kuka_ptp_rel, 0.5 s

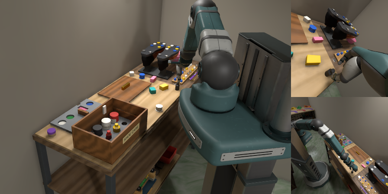R joints 102 68 74 0 0, -65 -683 87, 0 -2 -100, -20 -98 2, 22, tips 15 21 124, 15 72 125, 6 43 74. Torso joints 770. Base. Camera 419 673 774, -18 -85 -50, -98 19 4

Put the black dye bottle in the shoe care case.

PTP_REL {A1 -0.03, A2 3.13, A3 -1.84, A4 -1.31, A5 0.02}
GRIP(16.4)
SET_thumb({thumb_x 0.2, thumb_y 5.4, thumb_z -0.6})
SET_index({index_x 0.5, index_y -5.2, index_z -0.5})
